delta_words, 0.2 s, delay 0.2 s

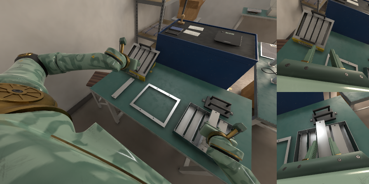R 363 488 167, 49 62 61, 78 0 -62, 37. L -23 344 478, 35 58 73, 90 0 -43, 46. Base. Head 35 52. Camera 573, 0 79 62, 100 0 0

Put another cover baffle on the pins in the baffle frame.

R left 28 down 11 away 19 tipaway 0 close 10 L right 0 tipaway 0 B500500500
